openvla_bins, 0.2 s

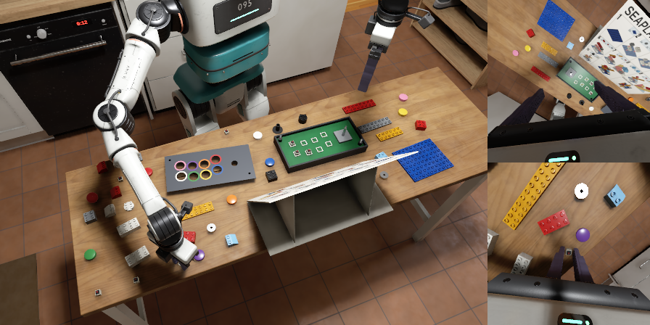R -179 285 1046, 1 56 83, 82 47 -32, 22. L 357 -259 1039, 1 56 83, -43 75 -50, 128. Base. Camera 1046, -1 -55 -83

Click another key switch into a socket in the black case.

128 128 128 128 128 128 0 128 128 128 128 128 128 255 128 128 128
